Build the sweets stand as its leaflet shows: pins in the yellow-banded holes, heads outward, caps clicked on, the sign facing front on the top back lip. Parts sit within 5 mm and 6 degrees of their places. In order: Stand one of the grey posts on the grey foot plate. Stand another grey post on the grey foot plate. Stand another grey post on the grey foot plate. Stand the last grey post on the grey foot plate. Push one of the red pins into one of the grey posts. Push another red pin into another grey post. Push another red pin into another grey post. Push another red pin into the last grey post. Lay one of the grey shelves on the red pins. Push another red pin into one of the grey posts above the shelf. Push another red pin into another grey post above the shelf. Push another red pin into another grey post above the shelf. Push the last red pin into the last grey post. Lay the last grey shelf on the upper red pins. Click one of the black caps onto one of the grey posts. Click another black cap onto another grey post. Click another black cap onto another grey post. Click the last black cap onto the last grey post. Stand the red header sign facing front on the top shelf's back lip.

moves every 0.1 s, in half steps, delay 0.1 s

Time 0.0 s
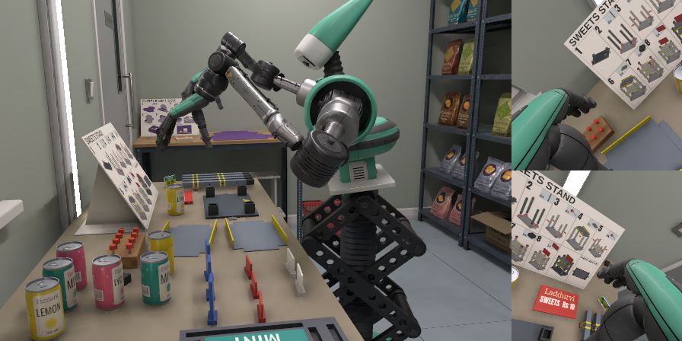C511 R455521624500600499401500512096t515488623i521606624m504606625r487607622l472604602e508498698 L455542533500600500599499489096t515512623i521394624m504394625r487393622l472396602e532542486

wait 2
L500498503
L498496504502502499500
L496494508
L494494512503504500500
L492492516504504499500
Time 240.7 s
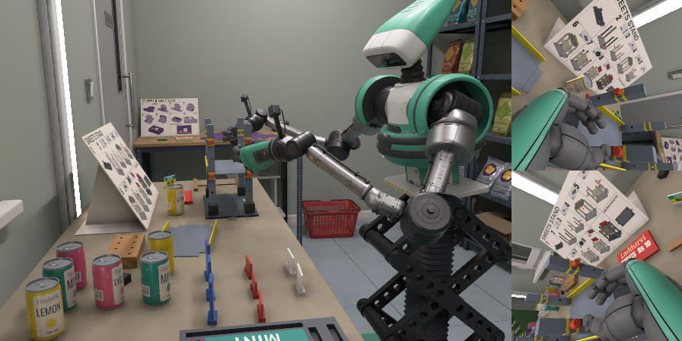C511 R480547647506501400410542495020t515530625i523565626m507564625r490540566l479539560e580566690 L492548566481499598589457517020t515471624i524435625m507436625r490460566l478461559e591576486

R502498489
R503498480
R503500480 L500498500
R502500486
R502500489
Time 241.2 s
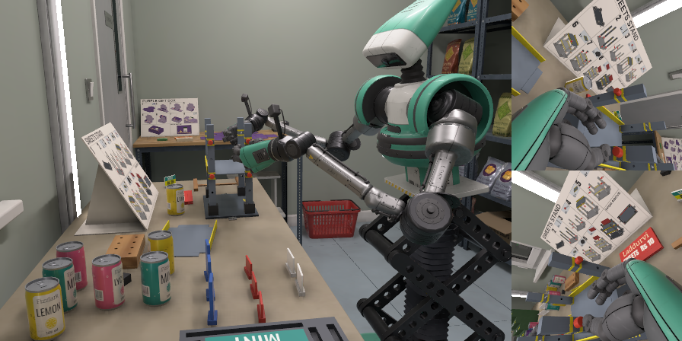C511 R480547644506501400410542495020t515530625i523565626m507564625r490540566l479539560e580567690 L492547566481499598589458517020t515471624i524435625m507436625r490460566l478461559e591576486

R502500489
R502500489
R502498489
hold
hold
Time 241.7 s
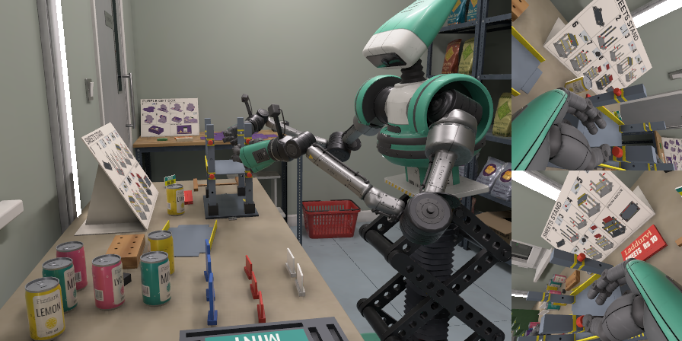C511 R481547641506501400410542495020t515530625i523565626m507564625r490540566l479539560e580567689 L492547566481499598589458517020t515471624i524435625m507436625r490460566l478461559e591576486

R500500503
R500500507
R498498514
R498500521
R497500524
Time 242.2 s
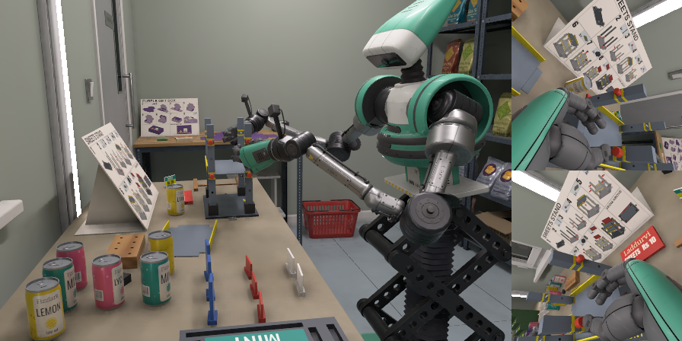C511 R480547643506501400410542495020t515530625i523565626m507564625r490540566l479539560e580567689 L492547566481499598589458517020t515471624i524435625m507436625r490460566l478461559e591576486

R497500524
R499498516
hold
hold
R500500500
R500498500500500503500t500498500i500501500m500502500
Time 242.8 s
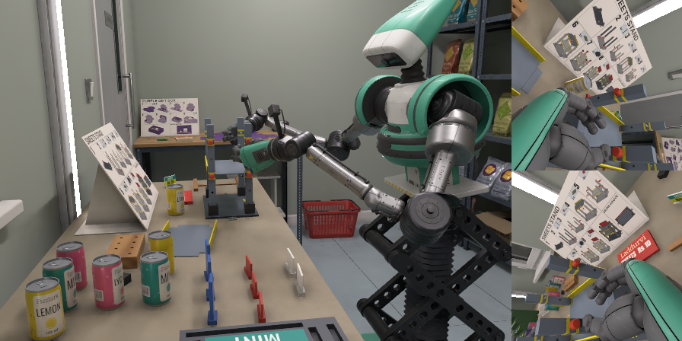C511 R480547647506501400410542495020t515530625i523565626m507564625r490540566l479539560e580566690 L492547566481499598589458517020t515471624i524435625m507436625r490460566l478461559e591576486

R505486494498498514500t500492500i500507500m500508500
R512472486497494527500t500491500i500508500m500509500
R515462480496492535500
R517458478493492539500
R515466472494494533500
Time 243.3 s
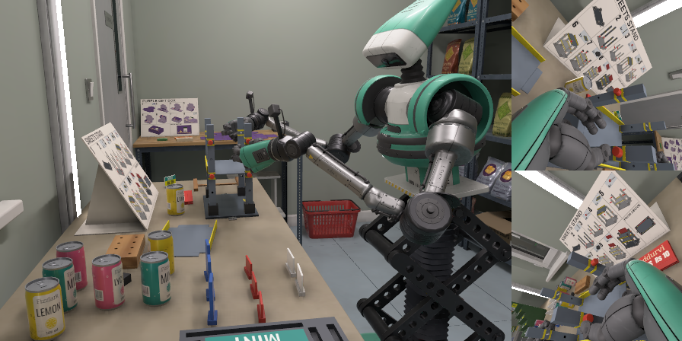C511 R482541644510500401403523490037t515521625i523573626m507573625r490540566l479539560e580569687 L492547566481499598589458517020t515471624i524435625m507436625r490460566l478461559e591576486

R513476466496496522500
R509488461498498511500
R507496461t500505500i500496500m500497500
R506500467t500507500i500494500m500495500
R505500472i500494500m500495500
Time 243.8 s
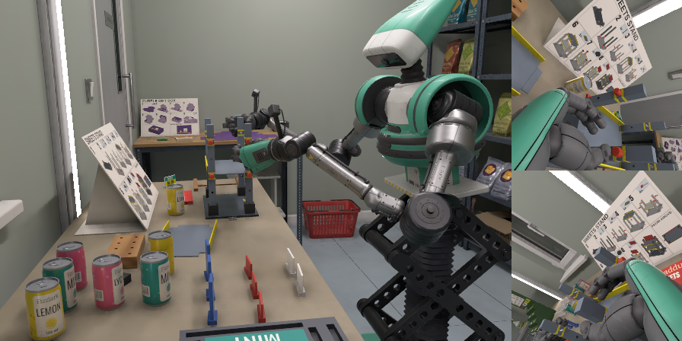C511 R485537635513500401401509487033t515523625i523571626m507572625r490540566l479539560e579574683 L492547566481499598589458517020t515471624i524435625m507436625r490460566l478461559e591576486

Rt500506500i500493500m500495500
R501498494t500505500i500494500m500495500
Rt500505500i500493500m500495500
Rt500505500i500493500m500495500
Rt500500499i500499499m500495500
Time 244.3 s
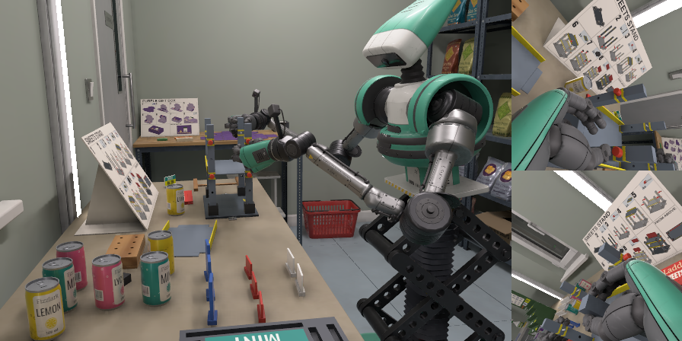C511 R485537632513499401401509487018t515530625i524562626m507564625r490540566l479539560e579575682 L492547566481499598589458517020t515471624i524435625m507436625r490460566l478461559e591576486

Rt500504499i500496499m500499500
R501500502t501509497i499495498m500499498r500500499l500500499
R501500504t501509498m500499499r500500498l500500498
R500500507t500502499i500499499m500499500r500500499l500500499
R499500506t500498500i500501500m500500501r500500501l500500501
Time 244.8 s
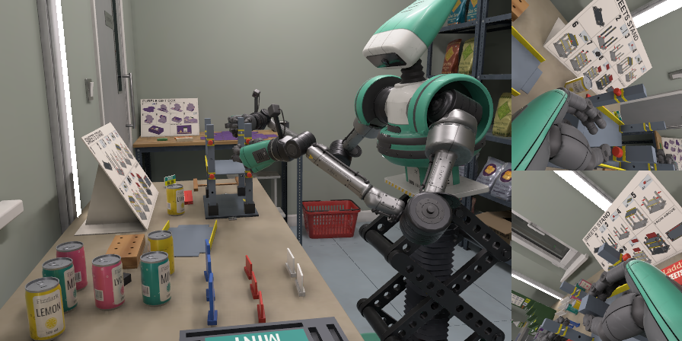C511 R485537633513500401401509487016t515530625i524561626m507563625r490540564l479539559e580575682 L492547566481499598589458517020t515471624i524435625m507436625r490460566l478461559e591576486

R498500504t500497500i500502500m500501500
Rt500497500i500502500m500502500
Rt500497500i500503500m500503500
Rt500495500i500507500m500506500
Rt500494500i500509500m500508500
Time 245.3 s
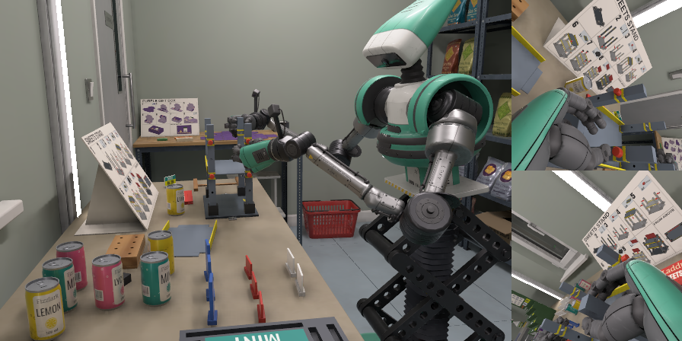C511 R485537634513500401401509487024t515526625i524564626m507566626r490540566l479539560e579574682 L492548566481499598589458517020t515471624i524435625m507436625r490460566l478461559e591576486

Rt500496500m500506500
hold
hold
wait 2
R499498516 L502512479e514494482
R498498531 L502530462500502500500
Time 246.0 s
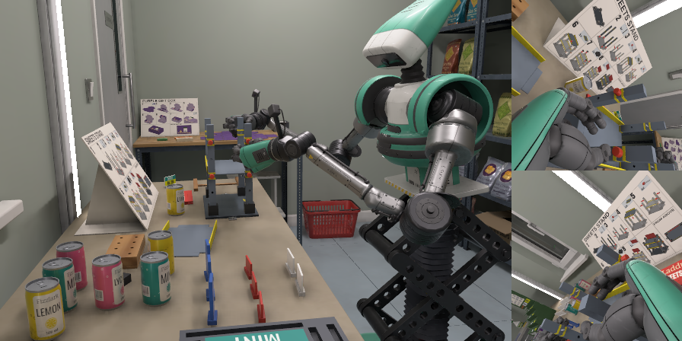C511 R485537634513500401401509487036t515521625i524572626m507573626r490540566l479539560e579574682 L492547566481499598589458517020t515471624i524435625m507436625r490460566l478461559e591576486

R495498541 L500558468500504500500
R494500543 L495580489498506501500
R494500543 L494588502497506500500
R493500539 L492580503499506498500
R496498530 L495562503499504498500
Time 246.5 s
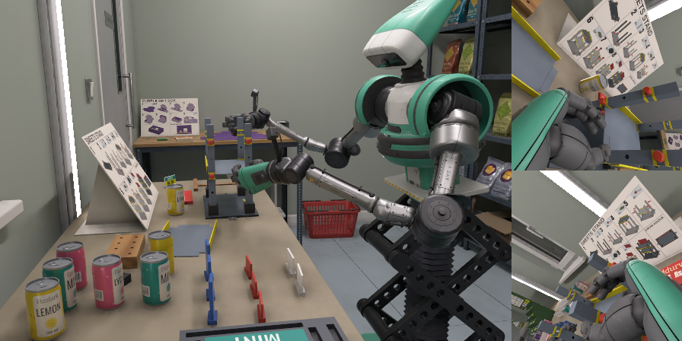C511 R484537644513499401401509487036t515521625i524572626m507573626r490540566l479539560e578572684 L492563561485500599590458514020t515471624i524435625m507436625r490460566l478461559e597577484

R498498521 L497542500
R501500512 L500520500
hold
R500500500 L500500500500502500500
L500500500
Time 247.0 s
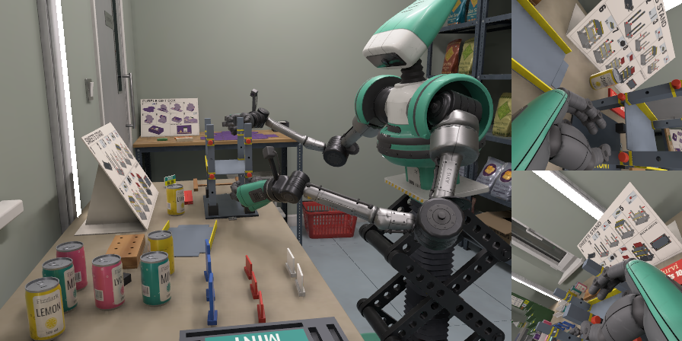C511 R483537649513499401401509487036t515521625i524572626m507573626r490540566l479539560e578571685 L491573561487500599590457512020t515471624i524435625m507436625r490460566l478461559e598579486

L500498500500500500500
hold
hold
L500500514
L501498529
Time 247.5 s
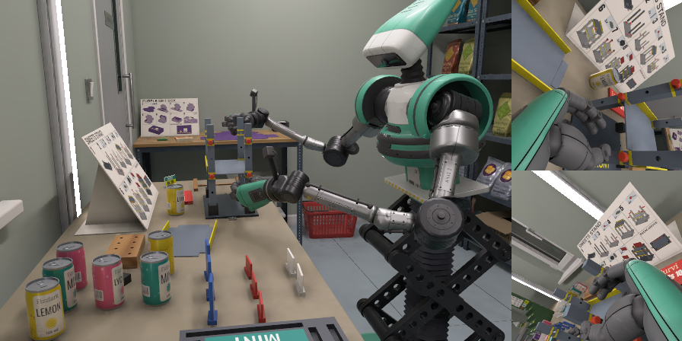C511 R483537648513499401401509487036t515521625i524572626m507573626r490540566l479539560e577571685 L491573561487500599590458512020t515471624i524435625m507436625r490460566l478461559e598579486

L501498536
L502498533
L501498526
L501498519
L499498513
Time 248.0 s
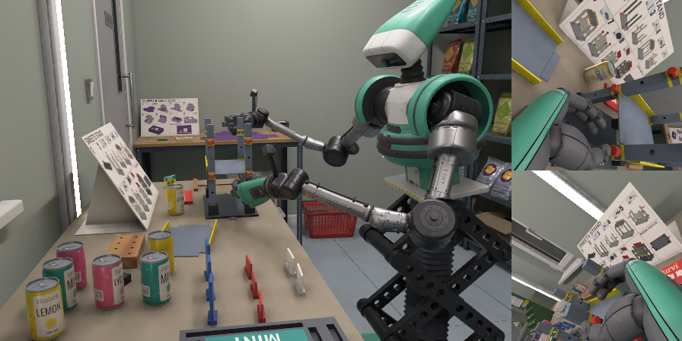C511 R483537648513499401401509487036t515521625i524572626m507573626r490540566l479539560e577571685 L491573569487500599590457512020t515471624i524435625m507436625r490460566l478461559e596581489

L500498510
L500500510
L500500510
hold
hold
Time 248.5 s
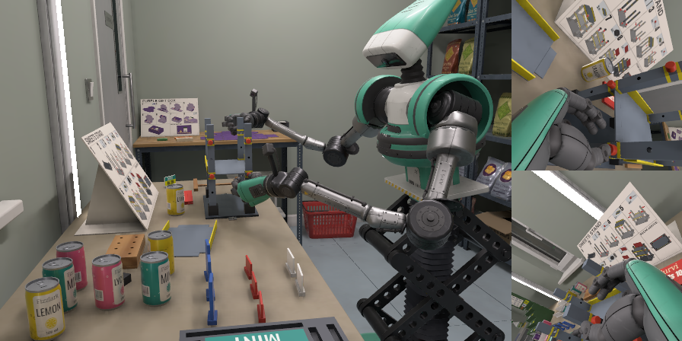C511 R483537648513499401401509487036t515521625i524572626m507573626r490540566l479539560e577571685 L491573572487500599590457512020t515471624i524435625m507436625r490460566l478461559e595582491

L500500497
L501500492
L502500486
L503498480
L503498476
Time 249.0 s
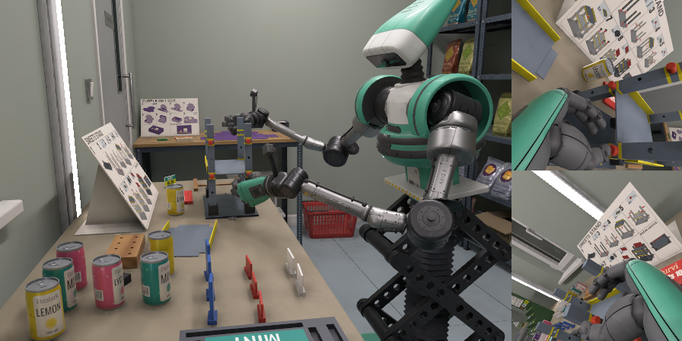C511 R483537648513499401401509487036t515521625i524572626m507573626r490540566l479539560e577571685 L491573571487500599590457512020t515471624i524435625m507436625r490460566l478461559e595581490

L503498476
L504498485
hold
L500500500
hold
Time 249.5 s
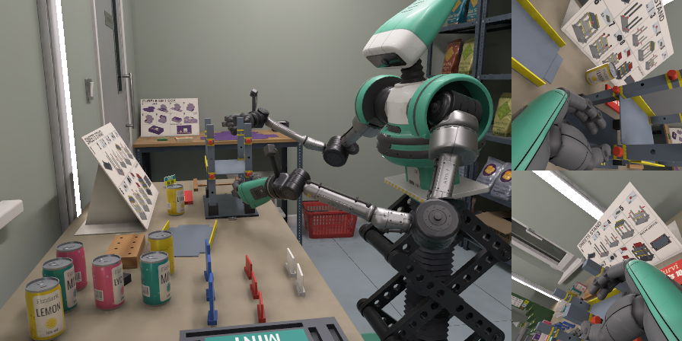C511 R483537648513499401401509487036t515521625i524572626m507573626r490540566l479539560e577571685 L492573566487500599590457512020t515471624i524435625m507436625r490460566l478461559e597580488

L499500496498500501500t500498500i500503500m500502500
L499500471491500504500t500497499i500501500m500501500
L496502446479500508500t500492498i500503499m499503499r500500498l501500498
L489504444465502513500t499500500i500501500m499500500r500501500l501500500
L481506457454502518500t500498500i500502500m500501500r500500499
L477508467450502519500t501495498i499503499m500503499r500499498l500499498
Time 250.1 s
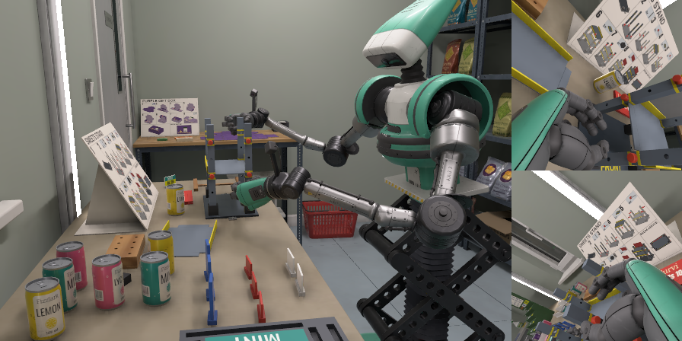C511 R483537648513499401401509487036t515521625i524572626m507573626r490540566l479539560e577571685 L491574558487514598592465517012t515465623i524438625m506438624r490460565l479461558e597577483

L478508469448502520500t500502501i500500501m500501501r500500501l500500501
L478508469448502520500i500499501
L478508469448500520500
L478508469448500520500
L480510468448500520500
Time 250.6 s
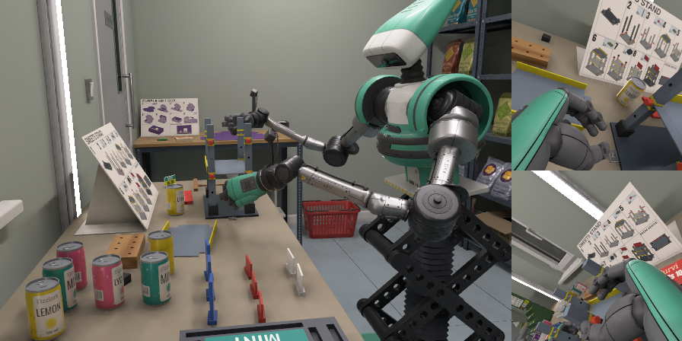C511 R483537648513499401401509487036t515521625i524572626m507573626r490540566l479539560e577571685 L485578549483554582596492525014t515468624i523439626m506438626r490460566l479461560e592570479

L479510471448502520500e486480490
L480510472448502520500e485482493
L479510471448502520500
L480514472450500519500
L480514472450500519500
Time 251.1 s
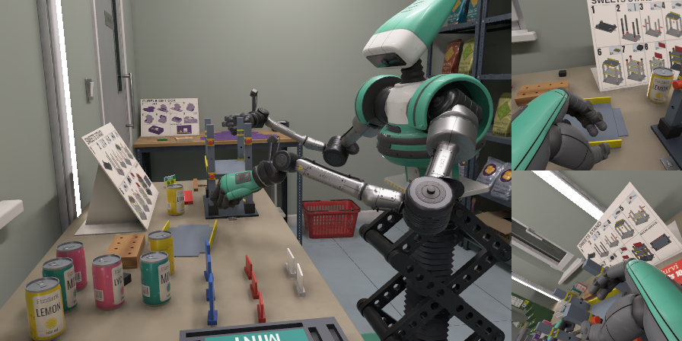C511 R483537648513499401401509487036t515521625i524572626m507573626r490540566l479539560e577571685 L478582539471582550595522520014t515468625i523439626m506438626r490460566l479461560e588566477

L480514472451502520500
L480514472451502520500
L483514476454500518500
L484512482463500514500
L491508487474500511500
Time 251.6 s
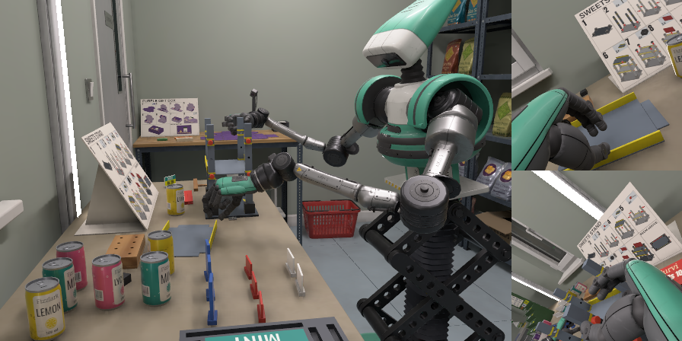C511 R483537648513499401401509487036t515521625i524572626m507573626r490540566l479539560e577571685 L473586531456589511590544504014t515468625i523439626m506438626r490460566l479461560e586566478

L495504493486500505500
hold
L500500500500500500500
hold
L502502499
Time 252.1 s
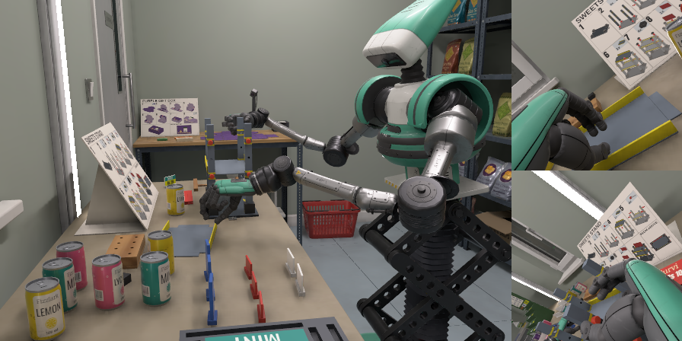C511 R483537648513499401401509487036t515521625i524572626m507573626r490540566l479539560e577571685 L471587528452588501588548499014t515468625i523439626m506438626r490460566l479461560e586566479

L501516494
L501534492
L501540492500498500500e508508501
L500534497t500496500i500504500m500503500
L500526500t500494500i500506500m500506500
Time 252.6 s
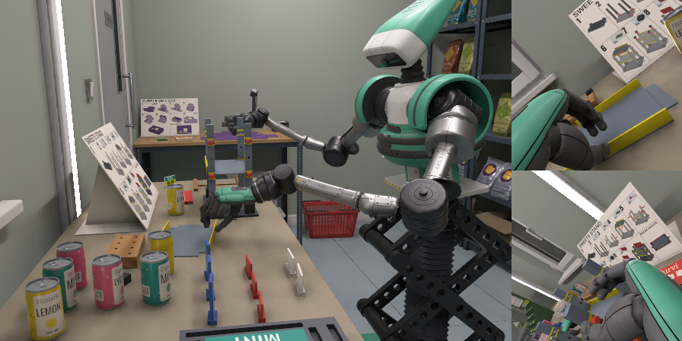C511 R483537648513499401401509487036t515521625i524572626m507573626r490540566l479539560e577571685 L471593527452588501588548499014t515468625i523439626m506438626r490460566l479461560e587568479

L500522500t500494500i500507500
Lt500494500i500507500m500506500
Lt500500499i500506500m500506500
L501500502t501491496i499506497m500504497l500500499
Lt503472487i496515492m499511492r500500498l500500498
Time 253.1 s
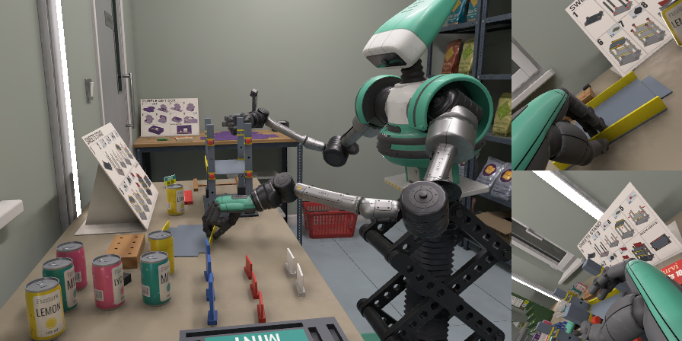C511 R483537648513499401401509487036t515521625i524572626m507573626r490540566l479539560e577571685 L471597527452588500588548499002t515463625i524445627m506446626r490460566l479461560e588569480

Lt507457475i494521488m499517488r500500497l501500497
L500496500t508456471i494523487m498520487r500500497
L500486500t507458473r500500497l501499497
L500476500r500500497
L500464500m498521486r500500497l500500498
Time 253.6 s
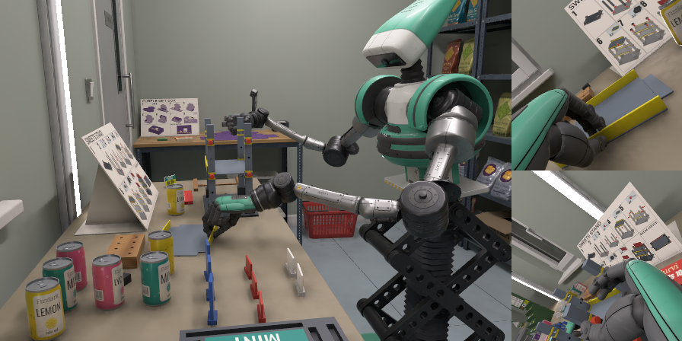C511 R483537648513499401401509487036t515521625i524572626m507573626r490540566l479539560e577571685 L471597527452588500588548499000t515459623i524448625m507446625r490460563l479461556e588569480

L502456499500500503500r500500497l500500498
L502456499
L502464499r500499497l500499498
L500478500501500502500
hold
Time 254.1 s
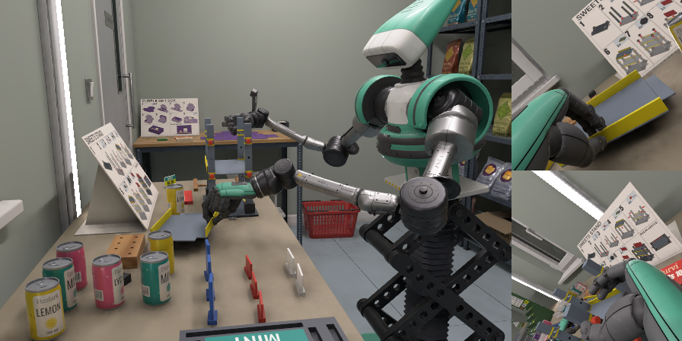C511 R483537648513499401401509487036t515521625i524572626m507573626r490540566l479539560e577571685 L471588527452588500588548499000t514459623i524448625m506446625r490460558l479460553e587566478

Lt508459474r499499499l500499499
hold
L500492500
L497462500500494497500m499522486r500498499l500499499
L496426501499488496500e470474502
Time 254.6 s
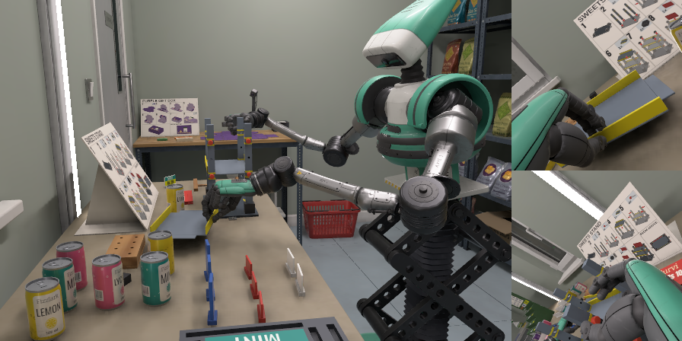C511 R483537648513499401401509487036t515521625i524572626m507573626r490540566l479539560e577571685 L471587527452587500587548499000t515459623i524448625m506446625r490459557l478459551e586566478

L494398502500486493500
L492388503500484490500
L491384501500482490500
L491384501500482490500
L491382501500482490500
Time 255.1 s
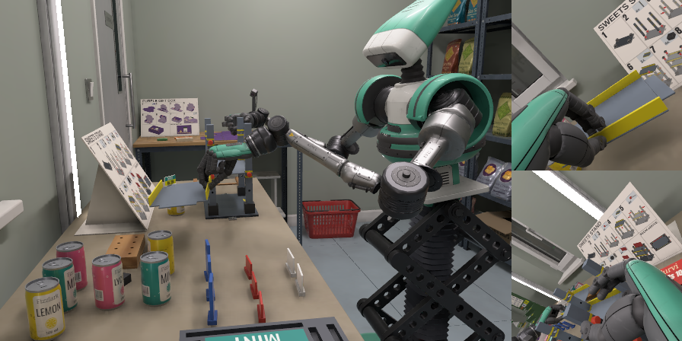C511 R483537648513499401401509487036t515521625i524572626m507573626r490540566l479539560e578571685 L469563527459591495590542511000t515459623i524448625m506446625r490457556l478458551e575558482

L491382501500482490500e438436534
L491382501499482491500e441426535
L491382501499482491500
L491384501500482490500
L491384501501482492500
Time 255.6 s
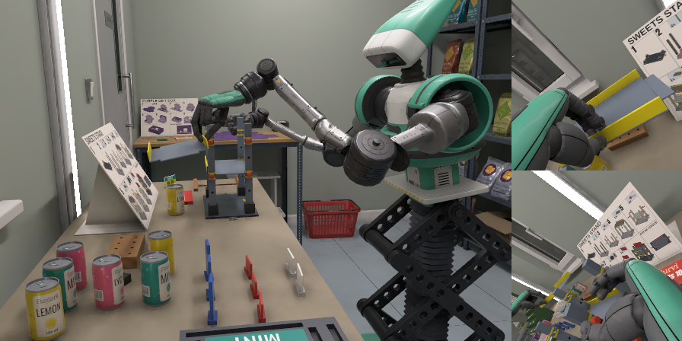C511 R483537648513499401401509487036t515521625i524572626m507573626r490540566l479539560e578571685 L467532527469594488591533526000t515459623i524448625m506446625r490457556l478458551e559541491

L491388501500484493500t508460474i493524486m499522484
L493394500500486493500
L496416501498488494500
L496442501499490496500
L497470500
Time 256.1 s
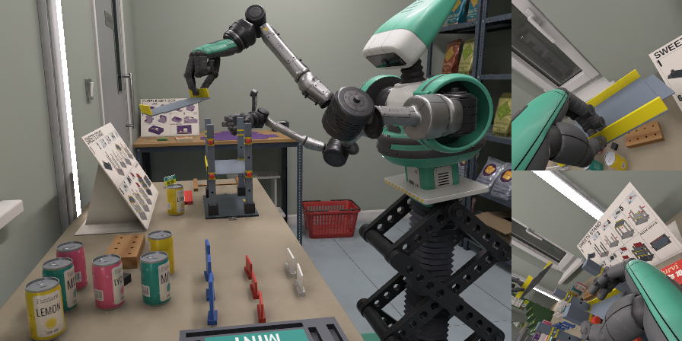C511 R483537648513499401401509487036t515521625i524572626m507573626r490540566l479539560e577571685 L465505527480597485589525539000t515459623i524448625m506446625r490457556l478458551e551519505

hold
hold
hold
hold
hold
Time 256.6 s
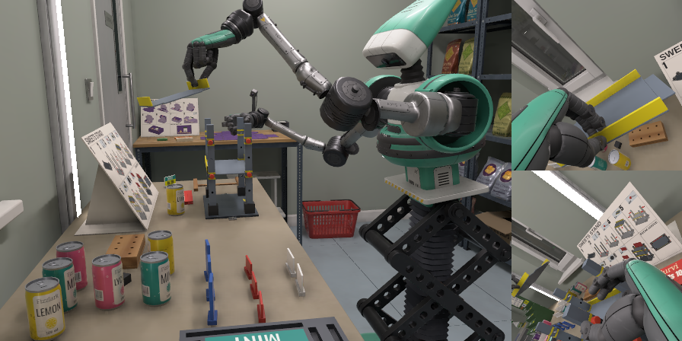C511 R483537648513499401401509487036t515521625i524572626m507573626r490540566l479539560e577571685 L465502527481597485588524541000t515459623i524448625m506446625r490457556l478458551e550515507

B496496496
B490490489
B482483482
L509490513 B476477475
B470472470
B466469465
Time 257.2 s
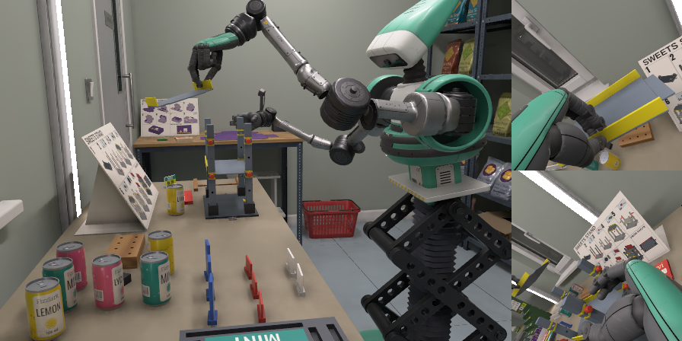C511 R492537662508500400401509492036t515521625i524572626m507573626r490540566l479539560e588571694 L467502541480597486590523537000t515459623i524448625m506446625r490457556l478458551e552515518

B463466463
B462465462
B463466463
B465469465
B469472468
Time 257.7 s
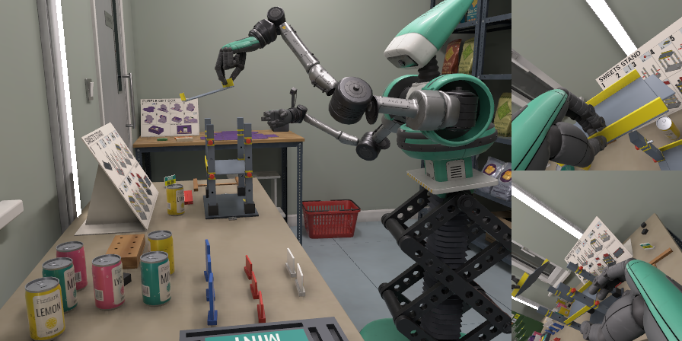C511 R521537699495499400401509505036t515521625i524572626m507573626r490540566l479539560e620571717 L481502583478597488594524524000t515459623i524448625m506446625r490457556l478458551e561515548

B475476474
B481482480
B488489488
hold
hold
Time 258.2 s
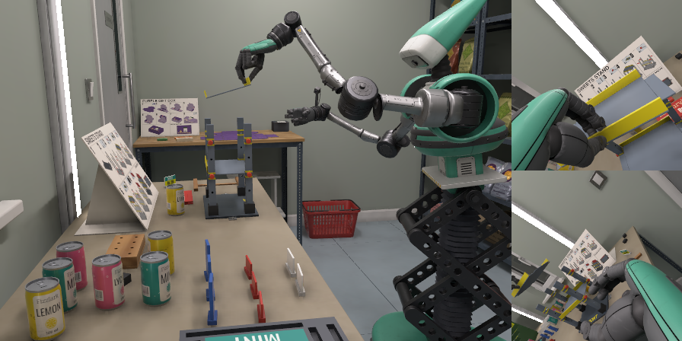C511 R543537721486499401401509514036t515521625i524572626m507573626r490540566l479539560e643571730 L493502609477597490596524516000t515459623i524448625m506446625r490457556l478458551e569515566

hold
hold
Lt509460475i493525486m498523485
hold
hold
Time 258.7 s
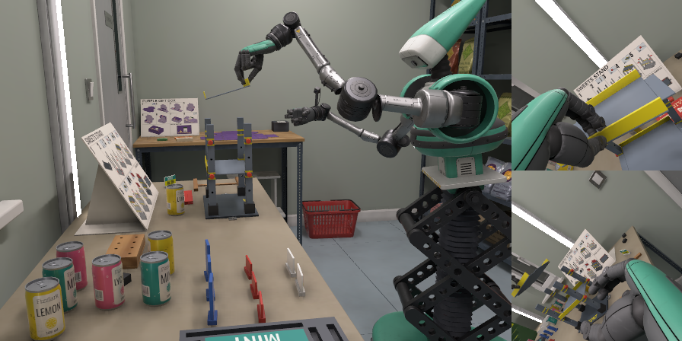C511 R542537720486499401401509514036t515521625i524572626m507573626r490540566l479539560e643571730 L492502608478597491596524516000t515459623i524448625m506446625r490457556l478458551e569515566

hold
L500502497
L500524493
L498546487498496501500
L494550485
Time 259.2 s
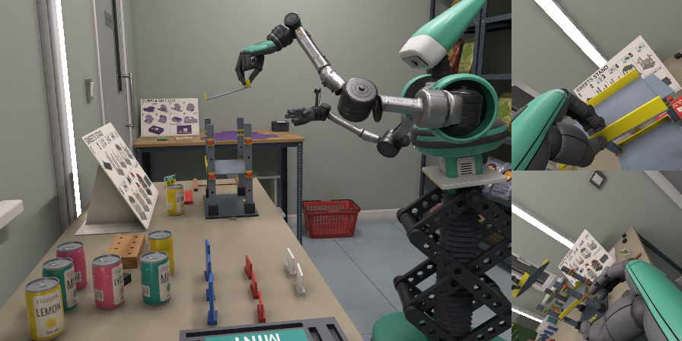C511 R542537720486499401401509514036t515521625i524572626m507573626r490540566l479539560e643571730 L492504607477597491596524516000t515459623i524448625m507446625r490457556l478458551e569517565

L495540486501496502500
L500522493
hold
hold
L501496502
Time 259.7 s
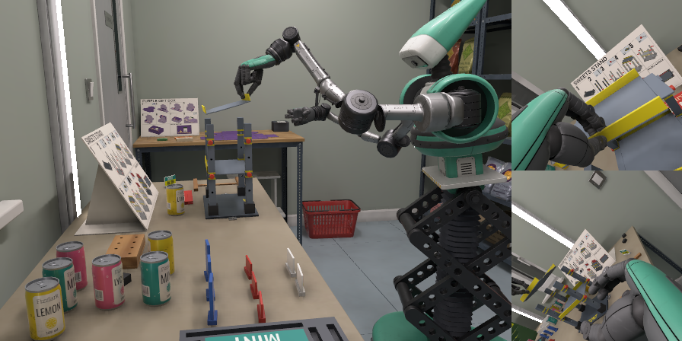C511 R542537720486499401401509514036t515521625i524572626m507573626r490540566l479539560e643571730 L491513605477597490595524519000t515459623i524448625m507446625r490457556l478458551e569524561

hold
L501502504497500500500
L502506506495502496500
L501506509495502496500
L501506509496500498500
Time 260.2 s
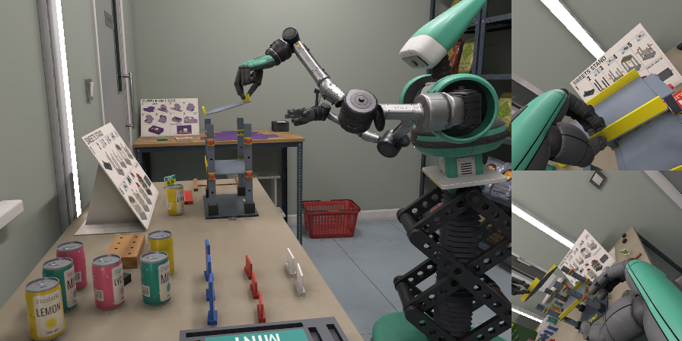C511 R542537720486499401401509514036t515521625i524572626m507573626r490540566l479539560e643571730 L491514605479597488596523518000t515459623i524448625m507446625r490457556l478458551e569523562

L502506506497500500500
L501508502
L502510499498500501500
L502510499
L503508500
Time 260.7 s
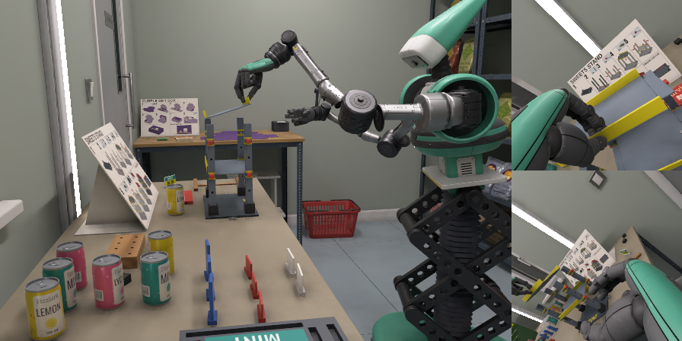C511 R542537720486499401401509514036t515521625i524572626m507573626r490540566l479539560e643571730 L492516606480597486596522517000t515459623i524448625m507446625r490457556l478458551e569524563

L501506502
L499504506
L500504510
L500504510
L500504507
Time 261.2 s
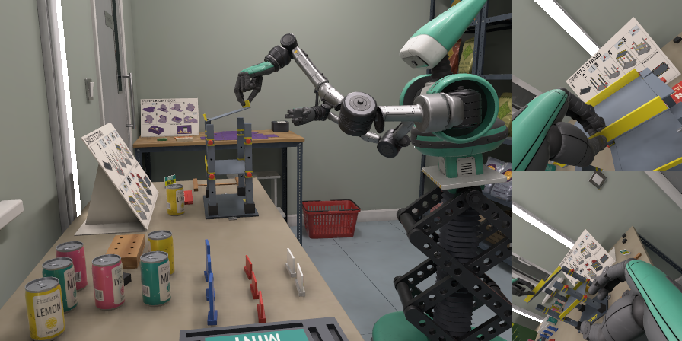C511 R542537720486499401401509514036t515521625i524572626m507573626r490540566l479539560e643571730 L491519607480597486596522517000t515459623i524448625m507446625r490457556l478458551e569525564

L500504503
L500504500
L502506499
L500508497
L501510494
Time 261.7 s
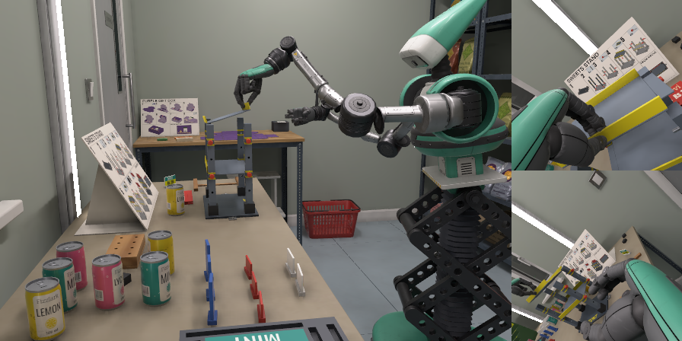C511 R542537720486499401401509514036t515521625i524572626m507573626r490540566l479539560e643571730 L491521608480597486596522517000t515459623i524448625m507446625r490457556l478458551e569526564

L500506490
L501502492
hold
hold
Lt509461476i493525485m497523484
